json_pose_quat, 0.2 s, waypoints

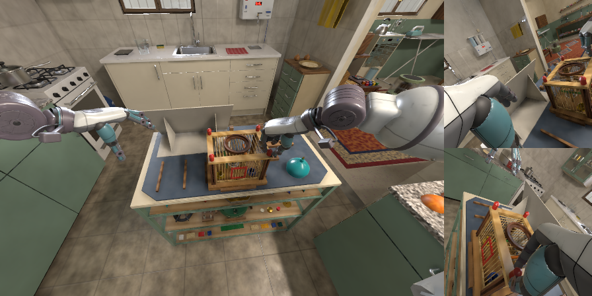R 539 -286 223, 9 -2 -100, 73 69 5, 6, tips 22 40 153, 24 76 155, 9 56 79. L 646 181 279, 8 -28 -96, -72 65 -25, 119, tips 21 14 152, 30 -129 154, 5 -130 155. Base. Head -14 46. Camera 210 -19 627, 68 -16 -72, -24 -97 0
{"right": {"position": [0.539, -0.286, 0.223], "rotation": [0.044, 0.397, 0.917, 0.007], "gripper": 0.006, "thumb": [0.022, 0.040, 0.153], "index": [0.024, 0.076, 0.155], "middle": [0.009, 0.056, 0.079]}, "left": {"position": [0.646, 0.181, 0.279], "rotation": [0.018, 0.391, -0.908, 0.147], "gripper": 0.119, "thumb": [0.021, 0.014, 0.152], "index": [0.030, -0.129, 0.154], "middle": [0.005, -0.130, 0.155]}, "base": [0.000, 0.000, 0.000], "head": [-0.238, 0.798]}

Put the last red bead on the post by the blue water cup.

{"right": {"gripper": 0.007, "thumb": [0.022, 0.039, 0.153], "index": [0.024, 0.077, 0.155]}, "left": {"thumb": [0.021, 0.013, 0.152]}}
